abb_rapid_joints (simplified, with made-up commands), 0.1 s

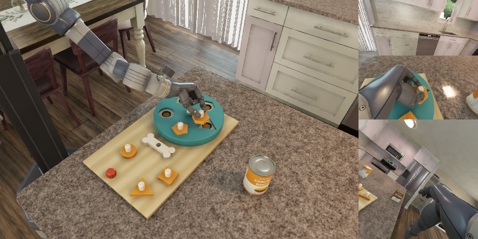R joints -55 19 48 134 4 -69 -16, 484 -101 238, 65 17 -74, 72 19 67, 96, tips 15 -12 123, 21 106 124, 4 106 125, -13 107 122, -28 104 102. L joints 42 41 -46 85 -20 -88 120, 598 447 108, 69 19 -70, 26 -96 0, 5, tips 15 -31 124, 16 -59 125, 7 -44 66, -10 -40 59, -21 -40 53. Torso joints 602. Base. Camera 1063 -6 720, -55 43 -71, 62 79 0
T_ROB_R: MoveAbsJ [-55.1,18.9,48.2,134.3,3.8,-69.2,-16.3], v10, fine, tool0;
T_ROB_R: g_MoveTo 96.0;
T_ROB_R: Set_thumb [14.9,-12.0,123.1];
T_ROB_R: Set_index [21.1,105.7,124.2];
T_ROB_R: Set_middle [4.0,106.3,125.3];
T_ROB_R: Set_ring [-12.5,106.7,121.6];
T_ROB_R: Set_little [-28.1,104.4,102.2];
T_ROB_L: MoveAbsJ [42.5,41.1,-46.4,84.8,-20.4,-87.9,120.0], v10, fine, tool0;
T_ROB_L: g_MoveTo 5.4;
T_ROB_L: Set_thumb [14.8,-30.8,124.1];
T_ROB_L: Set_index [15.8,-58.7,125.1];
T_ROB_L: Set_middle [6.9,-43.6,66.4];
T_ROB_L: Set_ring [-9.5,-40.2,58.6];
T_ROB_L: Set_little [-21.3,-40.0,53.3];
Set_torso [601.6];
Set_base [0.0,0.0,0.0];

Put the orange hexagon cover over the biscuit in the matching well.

T_ROB_R: MoveAbsJ [-55.2,18.6,48.3,134.3,3.8,-68.8,-16.1], v20, fine, tool0;
T_ROB_R: Set_index [21.1,105.6,124.3];
T_ROB_R: Set_ring [-12.6,106.7,121.6];
T_ROB_L: MoveAbsJ [53.3,36.3,-46.5,89.7,-17.0,-79.4,110.7], v500, fine, tool0;
T_ROB_L: g_MoveTo 0.0;
T_ROB_L: Set_thumb [16.0,-42.6,120.7];
T_ROB_L: Set_index [17.6,-47.6,121.2];
T_ROB_L: Set_middle [6.9,-43.6,63.4];
T_ROB_L: Set_ring [-9.6,-41.0,56.9];
T_ROB_L: Set_little [-21.3,-41.0,51.2];
Set_torso [602.6];
Set_base [0.0,-0.1,0.0];
